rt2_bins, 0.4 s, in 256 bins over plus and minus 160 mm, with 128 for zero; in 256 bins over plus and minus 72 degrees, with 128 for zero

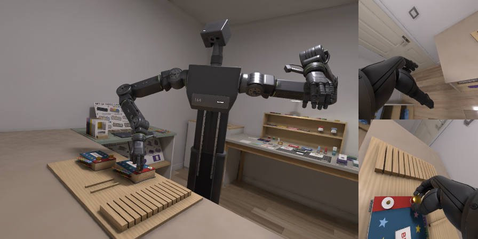R 380 -241 74, -2 -1 -100, 88 47 -3, 17, tips 11 26 104, 20 55 105, 5 57 105, -8 36 47, -18 35 42. L 396 360 419, 0 0 -100, -100 0 0, 81, tips 13 10 103, 18 -89 104, 3 -90 105, -11 -90 102, -24 -88 86. Base. Camera 1102 124 400, -96 -27 -12, -28 95 10

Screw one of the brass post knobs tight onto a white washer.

0 128 128 129 128 128 71 240 126 119 131 129 132 129 128 134 130 128 128 128 128 128 128 128 129 128 128 128 128 0 128 128 128 128 128 128 128 128 128 128 128 128 128 128 128 128 128 128
